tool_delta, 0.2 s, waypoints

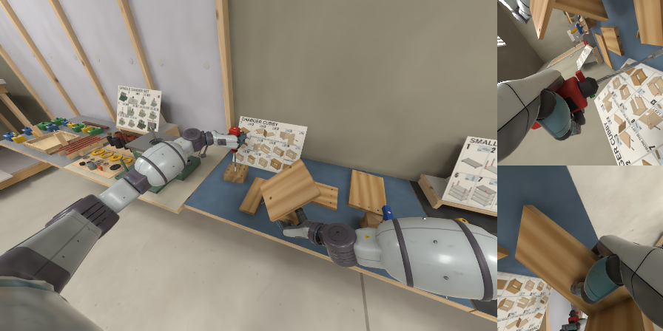R 144 536 423, -26 -4 97, -55 83 -11, 10, tips 27 42 153, 29 74 155, 6 70 154. L -25 405 765, 60 7 80, -80 5 60, 0, tips 14 -51 143, 28 -40 132, 8 -41 98. Base. Head 22 38. Camera 1446, 0 62 79, 100 0 0

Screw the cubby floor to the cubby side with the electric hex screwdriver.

R498482476505509516490t498536484i500470486m501488494 L498498499500501500500t504475489i499505496m501502495 B500500500
